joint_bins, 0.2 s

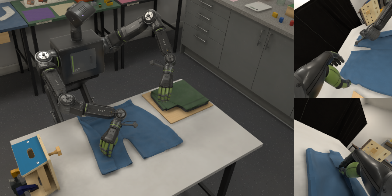R joints 72 3 -94 61 15 -104 111, 629 -119 25, 30 -39 -87, 54 -69 49, 0, tips 15 41 125, 20 52 126, 2 47 125, -12 47 122, -28 49 109. L joints -34 140 8 96 21 28 93, 540 272 195, 17 -17 -97, -69 69 -24, 62, tips 15 -8 125, 21 -85 125, 4 -85 125, -13 -86 121, -28 -88 109. Torso joints 319. Base. Camera 1663 -645 1315, -64 46 -62, 56 83 5

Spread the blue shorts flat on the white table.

129 129 129 129 129 128 127 0 128 128 128 128 128 128 128 128 128 128 128 128 128 128 128 128 128 128 128 128 128 128 165 128 128 128 128 128 128 128 128 128 128 128 128 128 128 128 128 128 128 128
